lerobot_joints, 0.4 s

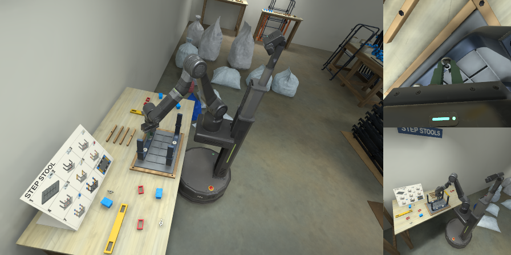R joints -39 43 92 0 45 78, 469 251 63, 0 0 -100, -63 -78 0, 14. Torso joints 410. Base. Camera 225 1137 1047, -1 -73 -68, -98 -13 16
{"j1.pos": -39.3, "j2.pos": 43.1, "j3.pos": 92.2, "j4.pos": 0.1, "j5.pos": 44.8, "j6.pos": 78.0, "grip.pos": 13, "t1.pos": 409.8, "forward.pos": 0.0, "left.pos": 0.0, "turn_left.pos": 0.0}

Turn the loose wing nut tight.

{"j1.pos": -39.4, "j2.pos": 43.1, "j3.pos": 92.2, "j4.pos": 0.1, "j5.pos": 44.9, "j6.pos": 79.0, "grip.pos": 38, "t1.pos": 409.9, "forward.pos": 0.0, "left.pos": -0.1, "turn_left.pos": 0.0}
